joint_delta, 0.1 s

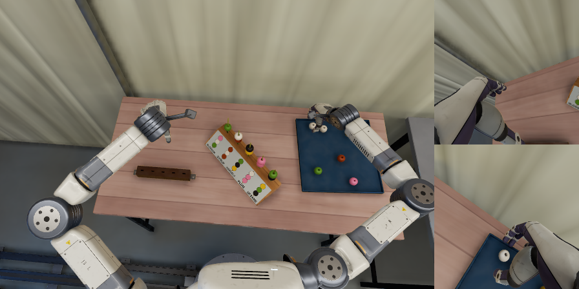R joints 82 75 -89 87 77 -52 35, 586 -484 86, -5 15 -99, 96 -26 -9, 54, tips 15 12 124, 24 81 125, 6 81 125, -10 40 66, -21 39 60. L joints 109 31 -90 93 -106 82 -116, 615 91 306, 0 0 -100, -100 0 0, 96, tips 15 12 123, 21 -106 124, 4 -106 125, -13 -107 122, -28 -104 102. Torso joints 644. Base. Camera 128 25 1151, 40 -9 -91, -25 -97 -2

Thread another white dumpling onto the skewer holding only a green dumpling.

R478513499468471514553500t500500500i500500500m500500500r500500500l501500500 B500500500
